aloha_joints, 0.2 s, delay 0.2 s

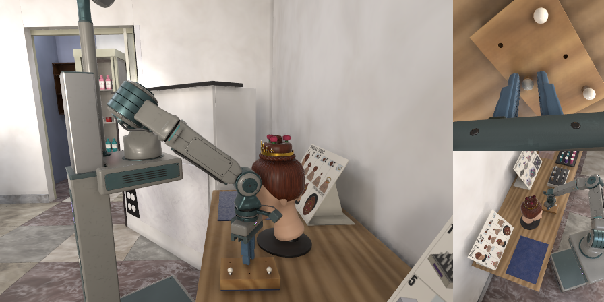R joints 114 80 53 95 98 -51 -139, 173 -517 756, 2 -2 -100, -92 -40 -1, 20. Torso joints 595. Camera -260 -1018 1183, 58 80 -18, 81 -59 -2
[1.995, 1.395, 0.918, 1.659, 1.713, -0.888, -2.425, 0.18, 0.595]

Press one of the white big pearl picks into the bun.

[2.006, 1.360, 0.938, 1.683, 1.739, -0.904, -2.429, 0.00, 0.595]
